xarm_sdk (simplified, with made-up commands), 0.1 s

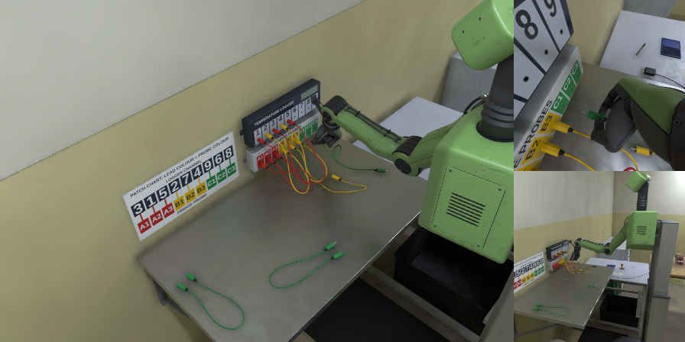R 646 -333 80, 45 34 -83, -10 -90 -43, 1, tips 18 35 106, 18 57 108, 7 46 62, -10 43 56. Base. Camera -63 693 1030, 54 -54 -65, -75 -65 -8
arm.set_servo_cartesian([646.5, -333.0, 80.4, -152.8, -21.7, -17.1])
arm.set_gripper_position(10)
arm.move_thumb(18.0, 35.4, 106.0)
arm.move_index(18.4, 57.4, 107.9)
arm.move_middle(6.7, 45.6, 62.0)
arm.move_ring(-10.0, 43.3, 56.0)
base.move(0.0, 0.0, 0.0)

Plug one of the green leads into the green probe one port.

arm.set_servo_cartesian([666.4, -335.6, 72.2, -152.0, -21.2, -17.5])
arm.set_gripper_position(0)
arm.move_thumb(21.1, 58.0, 91.0)
arm.move_index(23.4, 36.2, 91.9)
arm.move_middle(6.7, 45.6, 61.3)
